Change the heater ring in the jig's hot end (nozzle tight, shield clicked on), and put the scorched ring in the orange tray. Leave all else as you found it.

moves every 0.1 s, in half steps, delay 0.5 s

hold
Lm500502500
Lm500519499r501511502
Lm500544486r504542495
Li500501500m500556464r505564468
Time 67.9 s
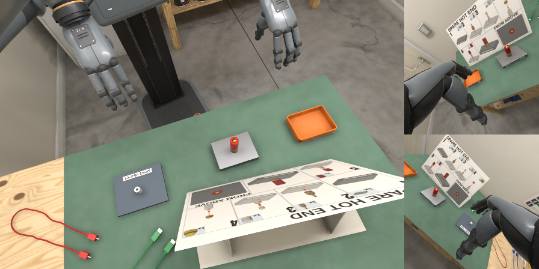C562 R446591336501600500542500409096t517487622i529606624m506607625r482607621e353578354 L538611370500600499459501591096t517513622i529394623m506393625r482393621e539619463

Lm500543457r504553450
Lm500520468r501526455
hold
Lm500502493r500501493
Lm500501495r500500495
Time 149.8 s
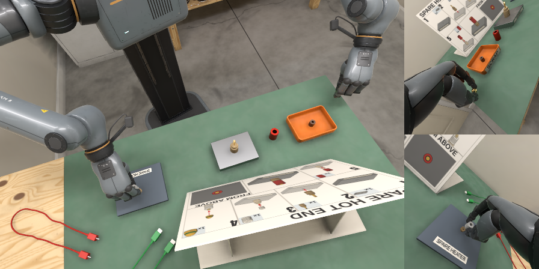C562 R439641288502600495534494406002t515533623i524558625m506544570r487540562e350559337 L594648356499600495525505597001t517467623i524443625m506455565r486457558e565573456

R599498536500486498500m500500497r500501498e577502452
R600498538500486498500
R598498538500486500500
R597496536500486500500
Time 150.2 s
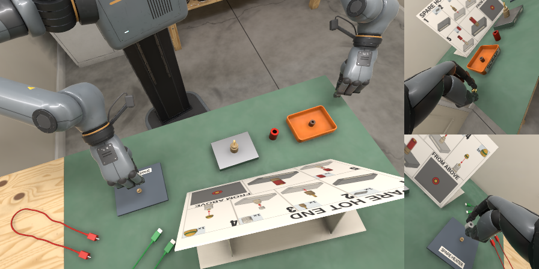C562 R452629293502600495540494409002t515533623i524558625m506544567r487541559e358558331 L594648356499600495525505597001t517467623i524443625m506455565r486457558e565573456

R599498536500486500500
R598498538500486498500
R596498539500486498500
R587500534500488498500
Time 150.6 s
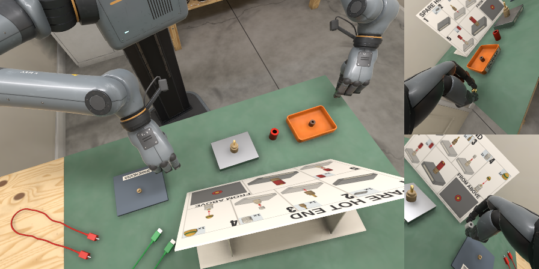C562 R474629301503600495550495413002t516533623i524558625m506544564r487542557e375560321 L594648356499600495525505597001t517467623i524443625m506455565r486457558e565573456

R574504528500490498500t504511497m500501500r500501500 Lt501493498i500505498
R548512518500492498500
R522516508
R504514501
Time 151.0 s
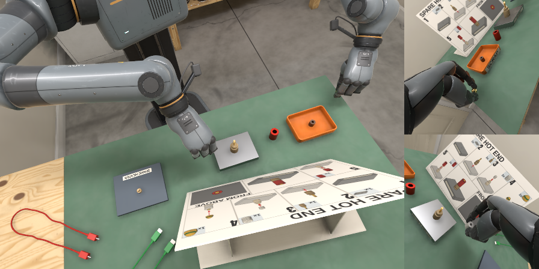C562 R495628310503600496558495419002t516533623i524558625m506544564r487542556e395562317 L594648356499600495525505597001t517467623i524443625m506455565r486457558e565573456

R498510500
R498506500
hold
hold
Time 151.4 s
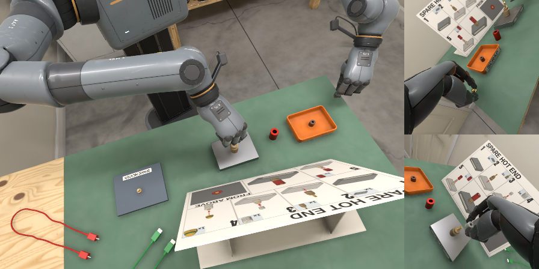C562 R509630315503600496564495423002t516532623i524558625m506545564r486543556e406565316 L594648356499600495525505597001t517466623i524442625m506455565r486457558e565573456

R500500500
hold
hold
R500502500
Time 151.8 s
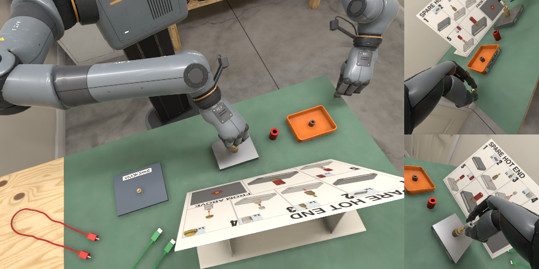C562 R509632315504600496564494423002t516532623i524558625m506545564r486543556e406565316 L594648356499600495525505597001t517466623i524442625m506455565r486457558e565573456

R500506500
R502510500
R502512500
R500512500
R500510500
R500510500
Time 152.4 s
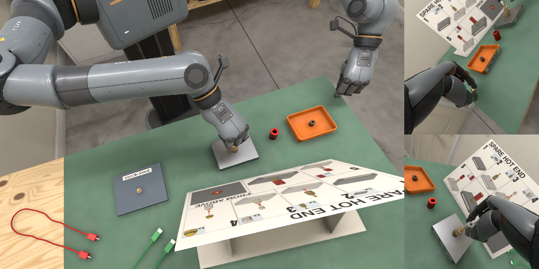C562 R509632315504600496564494423002t516532623i524558625m506545564r486543556e406566316 L594648356499600495525505597001t517466623i524442625m506455565r486457558e565573456

R500514500
R500498500
hold
hold
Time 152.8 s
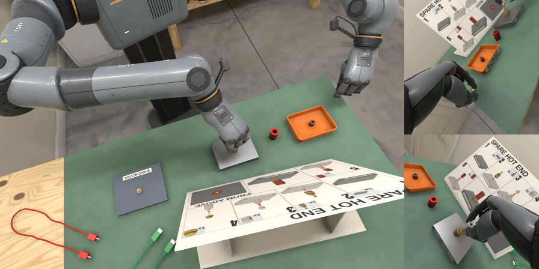C562 R510635315504600496564494423002t516532623i524558625m506545564r486543556e407567316 L594648356499600495525505597001t517466623i524442625m506455565r486457558e565573456

hold
hold
hold
R500502498
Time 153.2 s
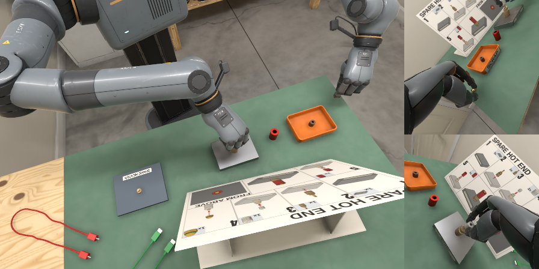C562 R510635315504600496564495423002t516532623i524558625m506545564r486543556e407567316 L594648356499600495525505597001t517466623i524442625m506455565r486457558e565573456

R500506498
R500510498
R500512498
R502512498
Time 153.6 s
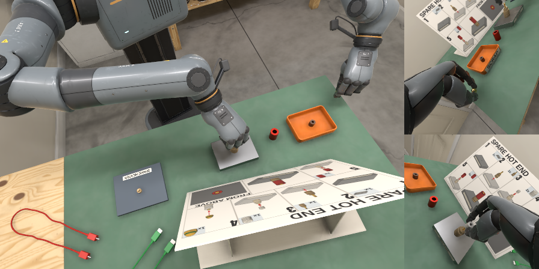C562 R510635315504600496564494423002t516532623i524558625m506545564r486543556e407567316 L594648356499600495525505597001t517466623i524442625m506455565r486457558e565573456

R502512498
R502512498
R502514498
R502514498
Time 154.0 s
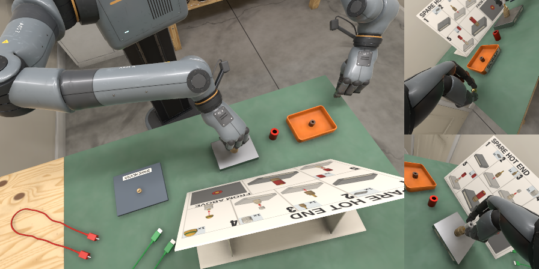C562 R510636315504600496564494423002t516532623i524558625m506545564r486543556e407567316 L594648356499600495525505597001t517466623i524442625m506455565r486457558e565573456

R502512498
R502510498t504512497
hold
R500500498
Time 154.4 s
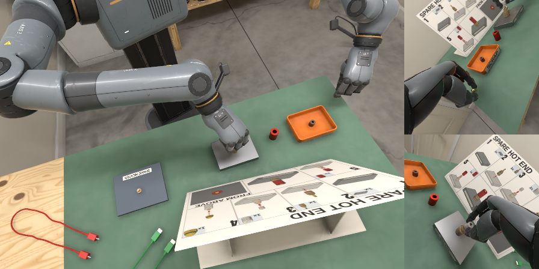C562 R510638315504600496564495423003t516532623i524557625m506545564r486543556e407569316 L594648356499600495525505597001t517466623i524442625m506455565r486457558e565573456

hold
hold
hold
hold
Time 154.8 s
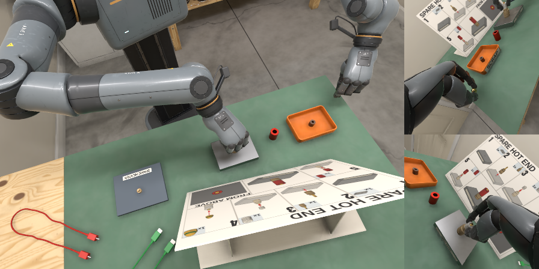C562 R510640315504600496564494423003t516531624i524557625m506545564r486543556e408569316 L594648356499600495525505597001t517466623i524442625m506455565r486457558e565573456

hold
R502500498500498500500t502509498i499494498
R502500498500496500500t501503499i500498499
R500500498500496500500t500499500i500501500
R500500498500496500500t500499500i500502500
R500500500500494500500t500499500i500502500
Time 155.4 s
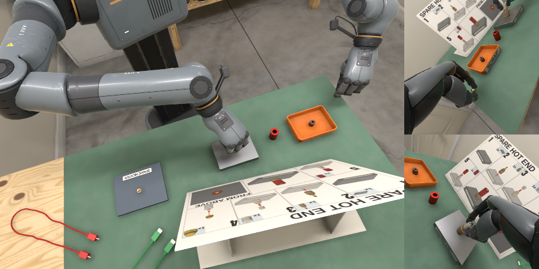C562 R510640315504600496564494423003t517531624i524557625m506545564r486543556e407569316 L594648356499600495525505597001t517466623i524442625m506455565r486457558e565573456

R500496500t500498500i500503500
R500482500t500494499i500508500m500499502r500499502
R498464500500502500500t500489499i501513500m500500506r500499505 L498498498
R489446498500506500500t500491500i501513500m500498507r500499505 L487492494500498500500
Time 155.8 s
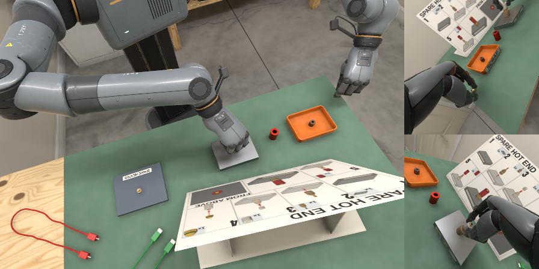C562 R510640314504600496566495425006t517529624i524558625m506545564r486543556e407569316 L594648356499600495525505597001t517466623i524442625m506455565r486457558e565573456

R475434494500510500500t500495500m500499507r500499505 L471482487
R445448487500510500500m500500505r500499505 L449468476500496500500
R415472478500510502500m500501504r500499505 L430458467500494500500
R400490474500510502500 L418454461500492498500
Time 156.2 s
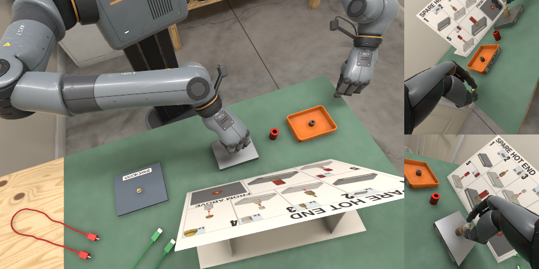C562 R510636314504600496567495426014t517524623i525565625m506544566r487542558e406567316 L594648356498600495525505597001t517466623i524442625m506455565r486457558e565573456

R398494473500510500500 L414454458500492500500
R400496472500510500500 L414458458500490500500
R402494474500510502500 L412468458500490500500t503494498
R400496474502510502500 L407478455500490500500
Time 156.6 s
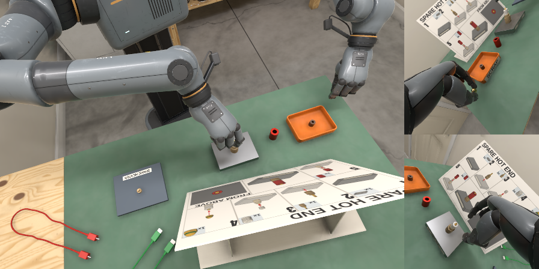C562 R499626311503600496561494421024t517519623i526574625m506544573r487541565e395562317 L584642351498600495522505597001t517466623i524442625m506455565r486457558e565570457

R400496472502508502500 L405486453500488500500e507512460
R398496473500508502500 L407492453498488500500e506516454
R398496473500510502500 L405498453498488500500
R400496474500510502500 L405502453500488500500
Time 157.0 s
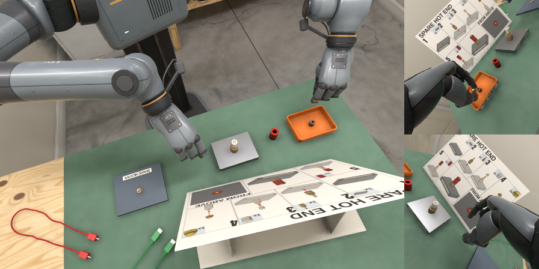C562 R477625305503600495555494417024t517518623i526574625m506544575r487541567e374559322 L565633342500600495515505599001t517466623i524442625m506455565r486457558e565568456

R402494474500508500500 L407502453500488500500
R407496475500508500500 L407504453498488500500
R415496476500508502500 L405504455498490500500
R436498482500506502500 L416504459500490500500e485526425
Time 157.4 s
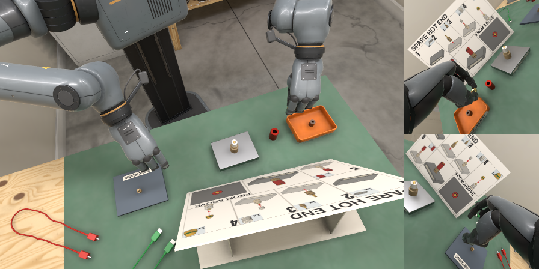C562 R455624299502600495549495413024t517518623i526574625m506544575r487541567e354557334 L544631332500600495507505600001t518466623i525442625m506455565r486457558e566572446

R460498489502504500500 L429504463500490500500t500494499
R481500495 L449502474
R493500497500502500500 L467500485498496500500
L485500492
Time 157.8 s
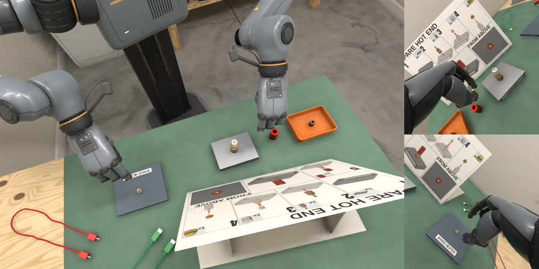C562 R434623294502600495544494410024t517518623i526574625m506544575r487541567e341554349 L524632321500600495498505600001t518466623i525442625m506455565r486457558e565581429

L491502495
hold
L498500500
hold
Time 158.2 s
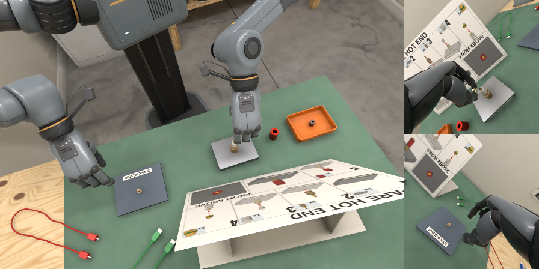C562 R429623292502600495542495409024t517518623i526574625m506544575r487541567e339554354 L512632315501600495493505600001t517466623i524442625m506455565r486457558e562584418

hold
L500500500
hold
Lt502493498i499508498r500501500
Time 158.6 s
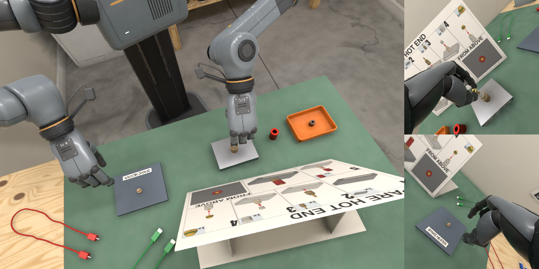C562 R429622292502600495542495409024t517518623i526574625m506544575r487541567e339554354 L510632315500600494492506600001t517466623i524442625m506455565r486457558e562585417

L500508500t503488496i499512495
L500516500t503487496i499514495m500500499r500500499
L500514500t503486496
L500508500
L500506500m500500499
L500506500
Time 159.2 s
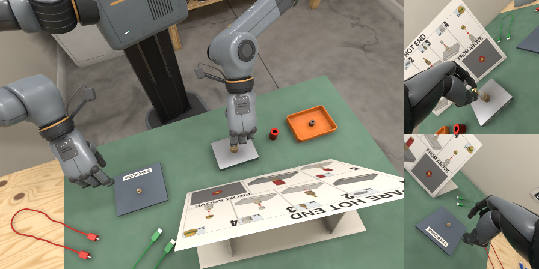C562 R429622292502600495542495409024t517518623i526574625m506544575r487541567e339554354 L510632315500600494492506600000t517466623i524442625m506455565r487458558e562585417

hold
hold
L500502498502510500500
L500502498500520500500
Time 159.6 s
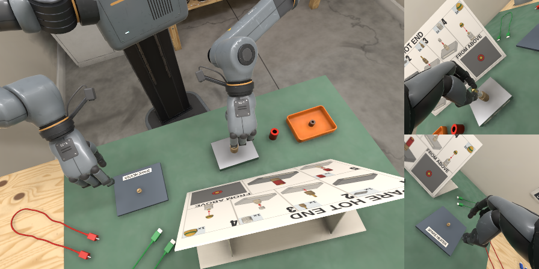C562 R429622292502600495542495409024t517518623i526574625m506544575r487541567e339554354 L510635315500600494492506600000t516465623i524443625m506455564r486457557e561587417

L500502498500532500500
L500502498500544500500
L500502498500560502500
R500500500 L500502498500572502500
